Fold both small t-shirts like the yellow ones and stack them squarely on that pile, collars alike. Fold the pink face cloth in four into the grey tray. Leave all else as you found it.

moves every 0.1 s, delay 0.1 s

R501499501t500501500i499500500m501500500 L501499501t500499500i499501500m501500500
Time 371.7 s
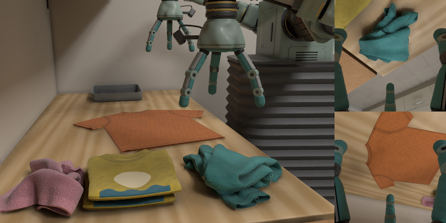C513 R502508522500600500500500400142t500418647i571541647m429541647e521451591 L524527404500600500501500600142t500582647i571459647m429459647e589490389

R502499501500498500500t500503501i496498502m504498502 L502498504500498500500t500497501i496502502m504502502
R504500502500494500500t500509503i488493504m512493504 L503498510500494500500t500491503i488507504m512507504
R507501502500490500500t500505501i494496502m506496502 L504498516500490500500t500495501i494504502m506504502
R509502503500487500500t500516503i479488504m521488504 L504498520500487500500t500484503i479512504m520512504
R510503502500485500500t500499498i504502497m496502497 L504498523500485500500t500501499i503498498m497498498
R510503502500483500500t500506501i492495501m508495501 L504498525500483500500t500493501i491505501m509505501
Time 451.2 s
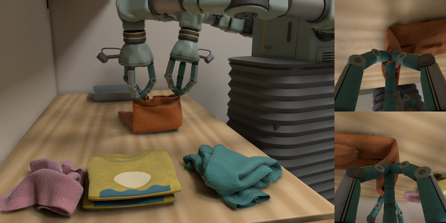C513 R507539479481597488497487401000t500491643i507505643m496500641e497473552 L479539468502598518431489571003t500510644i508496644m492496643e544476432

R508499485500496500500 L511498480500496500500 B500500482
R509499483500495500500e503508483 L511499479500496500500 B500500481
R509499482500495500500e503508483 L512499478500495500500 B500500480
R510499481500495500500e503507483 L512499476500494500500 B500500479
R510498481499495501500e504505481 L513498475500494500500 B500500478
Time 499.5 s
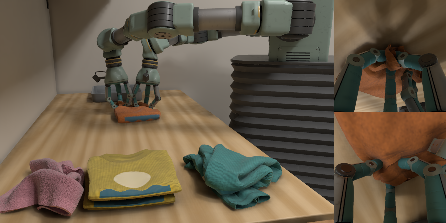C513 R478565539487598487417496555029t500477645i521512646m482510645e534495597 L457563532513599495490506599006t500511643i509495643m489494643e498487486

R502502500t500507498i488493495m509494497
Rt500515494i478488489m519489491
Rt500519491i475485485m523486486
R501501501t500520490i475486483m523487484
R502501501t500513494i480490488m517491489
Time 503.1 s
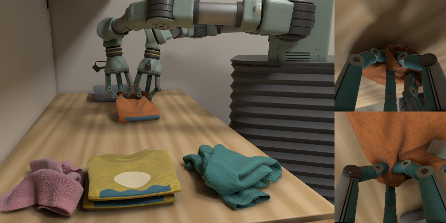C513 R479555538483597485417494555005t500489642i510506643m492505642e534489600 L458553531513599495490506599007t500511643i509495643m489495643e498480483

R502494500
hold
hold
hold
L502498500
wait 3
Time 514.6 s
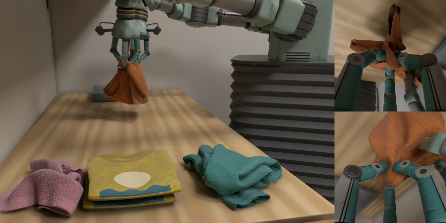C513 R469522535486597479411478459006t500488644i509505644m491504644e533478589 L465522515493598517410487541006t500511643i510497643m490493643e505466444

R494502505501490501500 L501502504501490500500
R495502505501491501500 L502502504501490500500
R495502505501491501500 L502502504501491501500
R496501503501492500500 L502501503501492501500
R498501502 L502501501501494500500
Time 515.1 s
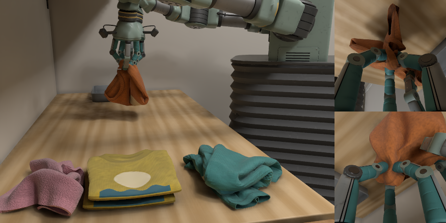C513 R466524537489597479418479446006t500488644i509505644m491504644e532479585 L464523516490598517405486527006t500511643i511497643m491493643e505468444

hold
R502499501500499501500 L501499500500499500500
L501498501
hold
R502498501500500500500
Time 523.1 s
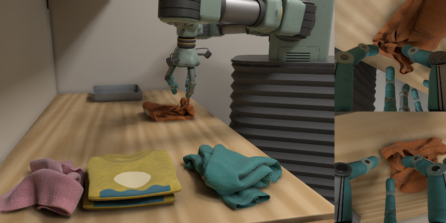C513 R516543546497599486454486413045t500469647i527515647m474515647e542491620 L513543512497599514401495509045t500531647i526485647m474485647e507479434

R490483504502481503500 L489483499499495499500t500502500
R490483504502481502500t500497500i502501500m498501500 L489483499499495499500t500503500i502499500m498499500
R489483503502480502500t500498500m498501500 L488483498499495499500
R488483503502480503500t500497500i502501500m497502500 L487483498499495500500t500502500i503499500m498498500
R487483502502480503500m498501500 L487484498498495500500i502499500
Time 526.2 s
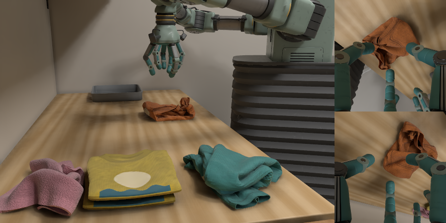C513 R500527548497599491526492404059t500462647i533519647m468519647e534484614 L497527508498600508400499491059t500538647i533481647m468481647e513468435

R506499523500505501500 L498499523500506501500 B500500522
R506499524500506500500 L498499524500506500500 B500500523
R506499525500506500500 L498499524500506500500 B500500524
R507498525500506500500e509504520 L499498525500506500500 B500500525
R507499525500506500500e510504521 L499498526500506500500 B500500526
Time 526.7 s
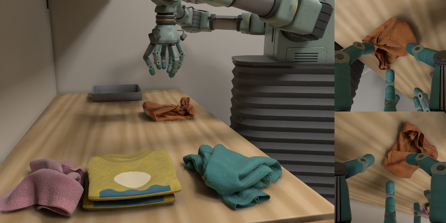C513 R499527548496599490526492404059t500462647i533519647m468519647e531483616 L497527508498600508400499491059t500538647i533481647m468481647e515467436

R507499525500506500500e510503521 L498498526500506500500 B500500526
R507499526500506500500e511500522 L498500526500506500500 B500500526
R507498526500506500500e511498522 L498498526501506500500 B500500525
R508498525500506500500e511499522 L498499526501506500500 B500500525
R507499525500507500500e511501522 L498499526500506500500 B500500525
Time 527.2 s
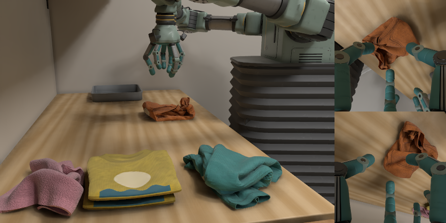C513 R500527549496599490526492404059t500462647i533519647m468519647e527483618 L497527509498600508400499491059t500538647i533481647m468481647e519467437

R507499524500507500500e510501519 L498499525500506501500 B500500525
R507499524500506499500e510501519 L499499525500506501500 B500500525
R507499523500506499500e510501519 L499499524500506500500 B500500524
R506498523500505500500e510502519 L499498523500506500500 B500500523
R506499522500505500500 L498499522500506500500 B500500521
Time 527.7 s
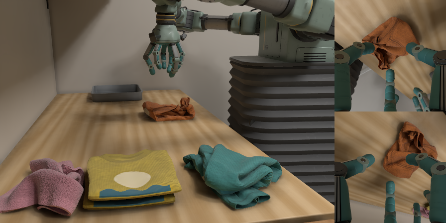C513 R500526548497599490526492404059t500462647i533519647m468519647e523483619 L497527509498600508400499490059t500538647i533481647m468481647e523466438

R506499521501505500500 L498499521500505500500 B500500521
R506499519501505500500 L498499520500505500500 B500500519
R505498518500505500500 L499499518500504500500 B500500518
R505499516500504500500 L500499517501504501500 B500500516
R504498515500504500500 L500499515501504501500 B500500515
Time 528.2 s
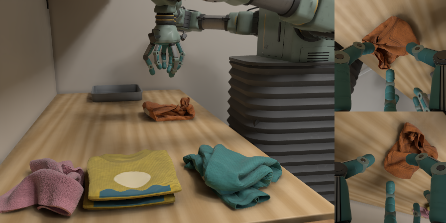C513 R500527549496599491526492404059t500462647i533519647m468519647e520483620 L497527509499600508400499491059t500538647i533481647m468481647e526466440

R504499513500503500500 L499499513 B500500514
R504499511500503500500 L499498511500503500500 B500500512
R504499509 L500498510500503500500 B500500510
R503498508500502500500 L500498508 B500500508
R503498506 L501499506 B500500506
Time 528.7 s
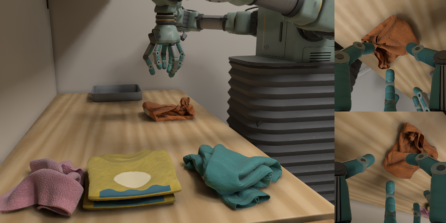C513 R500527549496599490526492404059t500462647i533519647m468519647e519482621 L497527510498600508400499491059t500538647i533481647m468481647e529466441

R502498504 L501499504500501500500 B500500504
R502499502501501500500
hold
hold
hold
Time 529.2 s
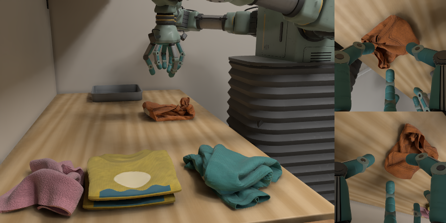C513 R500527550497600491525492404059t500462647i533519647m468519647e519482622 L497527510498600508400499492059t500538647i533481647m468481647e529466442

R496500492500496500500t500501500i498499500m501499500 L506501497500496501500t500499499i499501499m502501499
R491501485500492499500t500503500i497499500m502499500 L510503496501492502500t500497500i497502500
R486502479500489499500t500507498i490495497m509495497 L514506494501489502500t500493499i492505498m509505498
R484503476500487498500t500503500i496498500m503498500 L514507494502487502500t500498500i498501500m503502500
R483505474499486498500t500505499i493496498m507496499 L515508494502486503500t500495499i494504498m506504498
R483506473499484498500t500513496i485491494m515492495 L516509495502485503500t500487496i484509494m515509494
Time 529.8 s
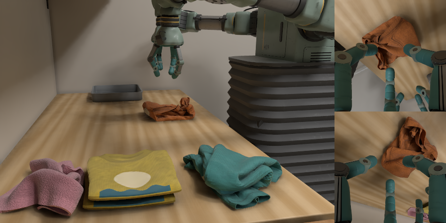C513 R496528544499600491535492407047t500467646i527515646m473516645e515484616 L500529508495600509402497481048t500533646i527484646m473484646e530467438

R483507471499483498500t500501500i499499500m501500500 L518510495501483504500t500499500i499501500m501501500
R483509469499481498500t500508498i490494497m510494497 L518511496501481503500t500492498i490506497m510506497
R484511467499480498500t500497503i505503504m496502504 L517513497502480504500t500502503i505497504m495497504
R486513466499479498500t500503500i496498499m504497499 L514515498502479504500t500498500i497502500m503501500
R490514466499478498500t500512496i485492493m515491493 L511516499502478504500t500489496i486508494m514508494
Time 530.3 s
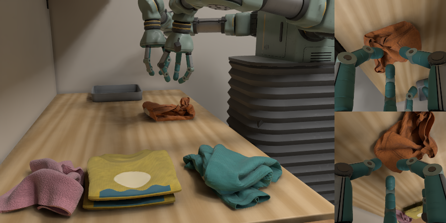C513 R488531532505599490557489419028t500475645i518510644m482511644e510489602 L507533507488599509410493457029t500525645i518489644m482490644e531472433

R494515466500478498500t500501501i501501501m499501501 L509517500502478504500t500498501i501499501m499499501
R498516468500479499500t500505499i495497499m506497499e496522460 L506517501502480503500t500494499i494503498m506504498
R500518469500482499500t500495503i509505505m491505505 L504518503501482502500t500504503i507496504m492496504
R502519472499484500500 L502518505501484501500t500499500i499501501m501501501
R503520474499486500500i505503503m495503503 L502517508501486500500t500495499i493504498m506504498
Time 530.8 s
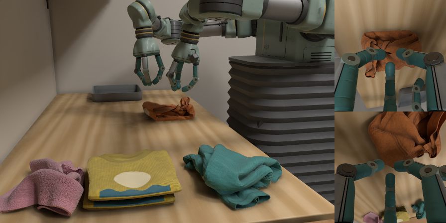C513 R485538518512599492579486440018t500480645i514508644m486508644e507496585 L510541506481598507427490432019t500520645i514492644m486492644e530478433

R504519477500487500500t500499501i503501501m497502501 L502516509501487500500t500500501i500500501m500500501
R505519479500488500500 L501515510501488500500t500496499i496502498m504502498
R506518481500489500500 L501515510501489501500t500504502i507496503m493496503
R506517484500490500500i499500500m501499500 L501513509501490501500t500502501m495497502
R506515486500491500500t500501500i499500500m501500500 L501512509501491501500
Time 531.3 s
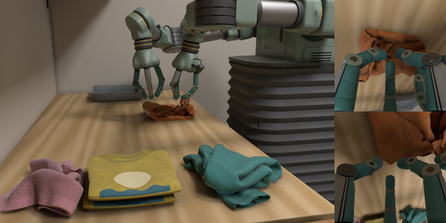C513 R486547508514599494589485456029t500477647i520511646m480511647e507504574 L510548510479598504442491419016t500518645i513493644m487493644e528484438

R507513488500492499500 L501511509501492500500i502499501
R505509492
hold
L501500501
hold
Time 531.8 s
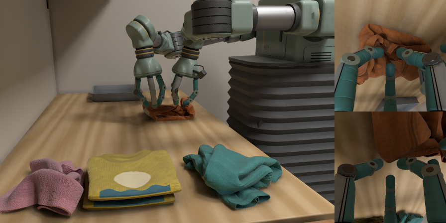C513 R488553504515599496593484466028t500478647i519511646m481511647e508508569 L510553513479598504450492414025t500521646i518490647m482490646e526488442

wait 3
R502499499 L500499499
hold
hold
R501498500 L501499499
hold
hold
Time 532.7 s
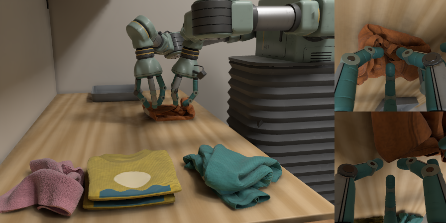C513 R488553503515599496592484465028t500478647i519511646m481511647e508508569 L510553513479598504450492414025t500521646i518490647m482490646e527488441

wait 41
R501500501 L501500500
R501503501 L501502501
R501505502 L500504501
R501506502 L500505501
R501506502500499501500 L500505500500499501500
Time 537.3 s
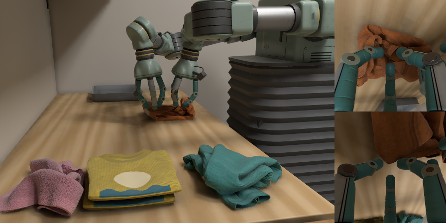C513 R488554504515599496592484465028t500478647i519511646m481511647e508509569 L510554513479598504450492414025t500521646i518490647m482490646e527489441

R501506501 L500506500
R501506501 L500506500
R500506502 L500506500
R500506502 L500505500
R500506502 L500505500
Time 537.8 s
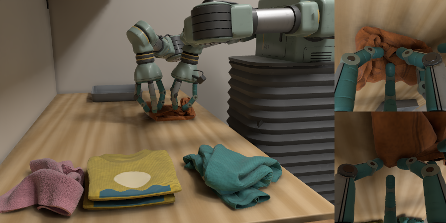C513 R487557504515599496593485466028t500478647i519511646m481511647e509511569 L509557513478597503451492413025t500521646i518490647m482490646e527491442

R501506502 L500505500
R501506502 L500505500
R501506502 L500505500
R501504501 L500504500
Ri501500500
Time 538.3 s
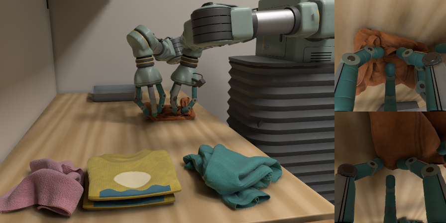C513 R487560505515599496593485466028t500478647i519511646m481511647e510514569 L509560513478597503451492413025t500521646i518490647m482490646e527492442

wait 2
Ri501500501
Rt500502499i498499499m503498499 Lt500498499i497502499m502501499
Rt500515494i482490491m518489490 Lt500486494i482510490m517510491
Rt500525486i470483479m530482478 Lt500475486i470517478m530517479
Rt500527483i468481474m532481473 Lt500473484i468518474m532518475
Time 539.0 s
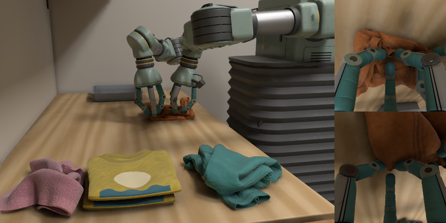C513 R487561505515599496593485466008t500486643i510506642m491506642e510514570 L509560513478597503451492413006t500513643i509495642m491495642e527493442

Rt500520488i474485479m525487480 Li476514480m523514480
Rm524489481
Lt500480487m523514480
Rt500520487i474484478m525488479 Li476515479
Ri473484478 Lt500479487
Lt500479486
Rt500521486 Lm524514479
Ri473484477m526488478 Li475515478
Lt500478486
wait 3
Lt500478485m525515478
Li475516477
R500495502499502500500 L500495500499501500500
R499490505499503500500 L499490499499503500500
R497482508499506500500 L497484498500506500500
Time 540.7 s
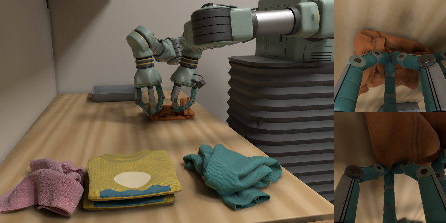C513 R487561505515599496593485466001t500491642i508505642m493501641e510514570 L509560513478597503451492413000t500509643i505496641m495497641e527493442

R496477510500507499500 L495479496500508500500
R495474511500509499500 L494476495500509500500
R494474512500509499500e496484510 L494474495500509500500
R495475511499509499500e497487510 L494476496500508500500
R496478510499507499500 L495479497500507500500
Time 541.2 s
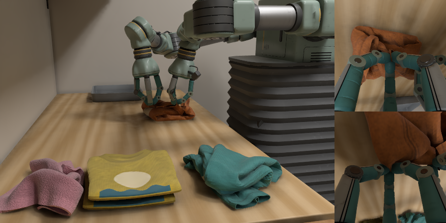C513 R485552509515599493589484457001t500491642i508505642m494501641e508508574 L506552511479598505442491419000t500509643i505496641m495497641e527487439

R498484507500505499500 L497485498500505500500
hold
hold
hold
hold
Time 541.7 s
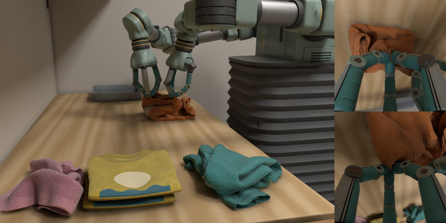C513 R484547512516598492585482451001t500491642i508505642m494501641e507504577 L505547510479598507436492423000t500509643i505496641m495497641e528483438

hold
hold
hold
hold
L501499500
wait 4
R501498500500501500500
R500497502500503501500 L501497499499502500500
R500495503500505501500 L501495499499504501500
R500494505500506501500 L500494499499506501500
R500493505499506501500 L500494499499506502500
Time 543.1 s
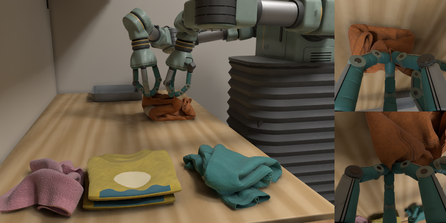C513 R484546512515599492584483448001t500491642i508505642m494501641e507503578 L505546510479598506435491424000t500509643i505496641m495497641e528482438

R500493505499506501500 L500494498498507501500
R500492504500506501500 L501493498498507501500
R500492504500507501500 L500493498498507501500
R501492504500507500500 L500493498499506502500
R500493505500508500500 L500493498499506502500
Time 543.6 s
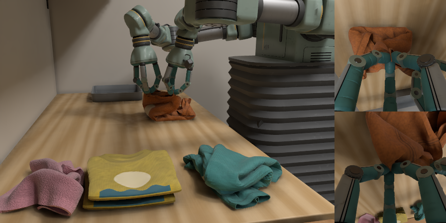C513 R483544514513599490579484441001t500491642i508505642m494501641e507502581 L504544510478597506428488431000t500509643i505496641m495497641e528480437

R501492505500508501500m526488478 L500493498499507502500
R500492505500508501500 L500492499499508501500
R501492505500508501500i474482477 L499492499498508501500
R500492505500508501500t500521486i480483480m524489480 L499492499498508502500
R500491505500508501500 L499492498498508502500
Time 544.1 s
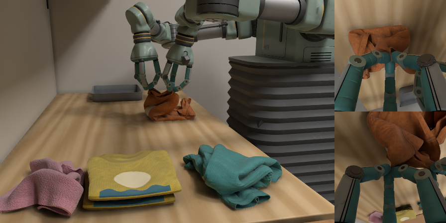C513 R483541516511599488572484432000t500492642i501506640m496499640e507499584 L504541509477597507422486439000t500509643i505496641m495497641e529477436

R500491505500508501500 L499492498498508502500
R501491505499509501500t500522485i480482479m525489479 L499491497498508502500
R501491505499509501500 L499491498498509502500
R501492505500508501500t500497504i508498507m497506507 L499491498499508501500
R501494503500505501500
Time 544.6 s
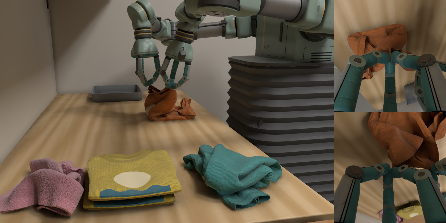C513 R483538518508599487563485424000t500491643i500506640m495498640e507497588 L503538508475596507416482449000t500509643i505496641m495497641e530474435

Rt500499503i506498505m498506505
Rt500504500i498497501m503501501
Rt500505500i496497500m505498500
Rt500505500m504498500
Rt500504498i494496497m506497497
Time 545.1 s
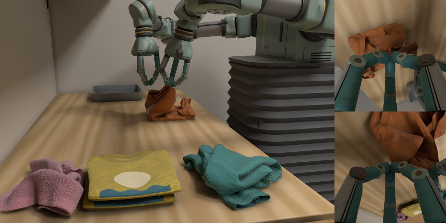C513 R483537519506599486560485421001t500491647i507504647m493504647e507495589 L502537508475596508414481453000t500509643i505496641m495497641e530473435

Rt500505497i493496496m507496496
Rt500505497i493496496
Rt500505498
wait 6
Rm506497497
R503498502i494496497
R508496510500499501500t500502498i497498497m503498497
R513493519500497503500t500499499i501500498m499501498
R519492527500496504500t500494499i506503499m494503499
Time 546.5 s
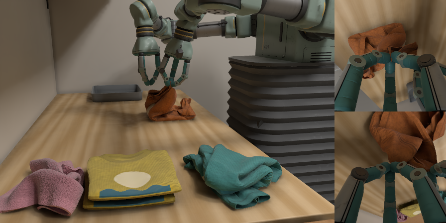C513 R484537520506599486560486422000t500492647i506504647m493503647e507495590 L502537508475596508414481453000t500509643i505496641m495497641e530473435

R524492531499495505500t500496500i505502500m496503500
R529494533499494505500t500492500i508505500m492505500
R533496532499493505500t500495500i505503500m495503500
R537498529500493505500t500492500i507505500m493505500
R540501524501493504500t500496500i504503500m496503500
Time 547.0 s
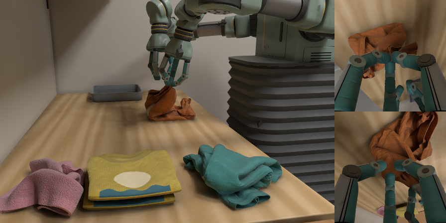C513 R494534533499599485568490427017t500483646i514508646m486508646e511494605 L502537508475596508414481453000t500509643i505496641m495497641e530473435

R541507520502493503500t500493500i506504500m494504500e509505520
R541513516503494502500e507509514
R538518512503495501500t500495500i505503500m495503500e506514510
R535520509503496501500t500495500i505503500m495503500
R532521505503496500500
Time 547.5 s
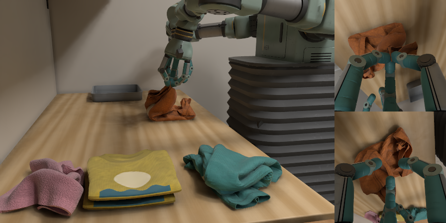C513 R511539540496599488574495433034t500475646i521512646m479512646e515496615 L502537508475596508414481453000t500509643i505496641m495497641e530473435

R528519503502497500500
R518513501502498500500
R509505500
hold
hold
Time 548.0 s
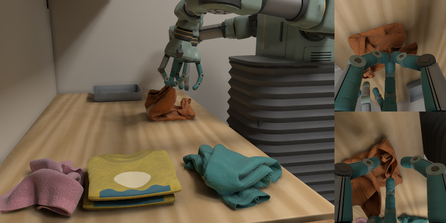C513 R519545542496599491576497435040t500472646i525514646m476514646e516500615 L502537508475596508414481453000t500509643i505496641m495497641e530473435

hold
hold
hold
R501499499
hold
hold
R501499499
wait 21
R501500499
R501502499
R501505499
R501506500
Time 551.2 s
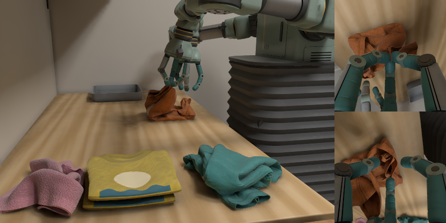C513 R519546541496599491576497435041t500472646i525514646m476514646e516500615 L502537508475596508414481453000t500509643i505496641m495497641e530473435

R501506500
R501506500
R501506499
R501506499
R501506499
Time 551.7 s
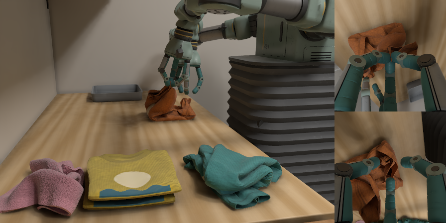C513 R519549541496600491576497435041t500472646i525514646m476514646e516503615 L502537508475596508414481453000t500509643i505496641m495497641e530473435

R501506499
R501506500
R501506500
R500506500
R501506499
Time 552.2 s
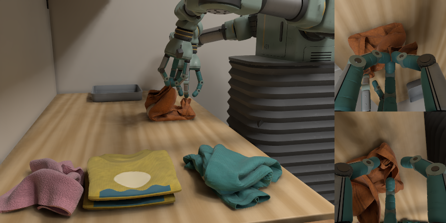C513 R519552541496599491576497435041t500472646i525514646m476514646e517506615 L502537508475596508414481453000t500509643i505496641m495497641e530473435

R501506499
R501506499
R500506499
R501506499
R501506499
